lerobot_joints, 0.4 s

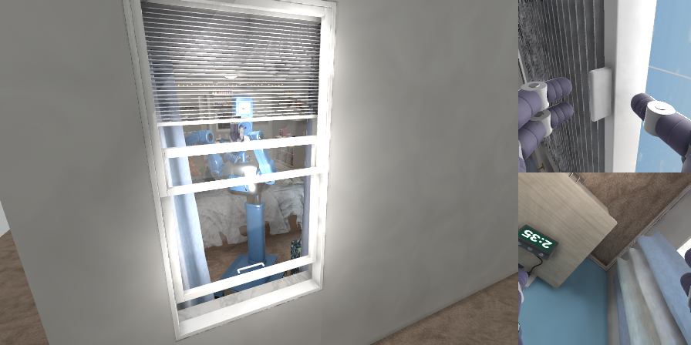R joints 161 0 79 0 -82 -90, 547 -224 1243, -1 0 -100, 0 100 0, 126, tips 0 -75 146, 12 74 147, -12 74 147. L joints 162 -9 86 -144 -79 132, 636 275 1623, 41 45 79, 52 60 -61, 49, tips 0 31 145, 12 -35 146, -12 -35 146. Torso joints 740. Camera 1686 832 1700, -88 -39 -27, -39 92 -3
{"right_j1.pos": 161.4, "right_j2.pos": 0.0, "right_j3.pos": 78.9, "right_j4.pos": 0.0, "right_j5.pos": -81.8, "right_j6.pos": -90.0, "right_grip.pos": 100, "right_thumb_x.pos": 0.0, "right_thumb_y.pos": -74.9, "right_thumb_z.pos": 145.6, "right_index_x.pos": 11.5, "right_index_y.pos": 73.6, "right_index_z.pos": 146.7, "right_middle_x.pos": -11.5, "right_middle_y.pos": 73.6, "right_middle_z.pos": 146.7, "left_j1.pos": 161.9, "left_j2.pos": -8.7, "left_j3.pos": 85.8, "left_j4.pos": -143.7, "left_j5.pos": -79.5, "left_j6.pos": 131.6, "left_grip.pos": 38, "left_thumb_x.pos": 0.0, "left_thumb_y.pos": 30.9, "left_thumb_z.pos": 144.9, "left_index_x.pos": 11.5, "left_index_y.pos": -34.9, "left_index_z.pos": 146.1, "left_middle_x.pos": -11.5, "left_middle_y.pos": -34.5, "left_middle_z.pos": 146.1, "t1.pos": 740.2}

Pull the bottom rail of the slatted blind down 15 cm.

{"right_j1.pos": 161.3, "right_j2.pos": -0.1, "right_j3.pos": 78.8, "right_j4.pos": 0.1, "right_j5.pos": -81.8, "right_j6.pos": -90.0, "right_grip.pos": 100, "right_thumb_x.pos": 0.0, "right_thumb_y.pos": -74.9, "right_thumb_z.pos": 145.6, "right_index_x.pos": 11.5, "right_index_y.pos": 73.6, "right_index_z.pos": 146.8, "right_middle_x.pos": -11.5, "right_middle_y.pos": 73.6, "right_middle_z.pos": 146.8, "left_j1.pos": 162.8, "left_j2.pos": -13.2, "left_j3.pos": 95.3, "left_j4.pos": -142.6, "left_j5.pos": -89.3, "left_j6.pos": 137.2, "left_grip.pos": 67, "left_thumb_x.pos": 0.0, "left_thumb_y.pos": 50.9, "left_thumb_z.pos": 144.9, "left_index_x.pos": 11.5, "left_index_y.pos": -50.9, "left_index_z.pos": 146.1, "left_middle_x.pos": -11.5, "left_middle_y.pos": -50.5, "left_middle_z.pos": 146.1, "t1.pos": 740.3}
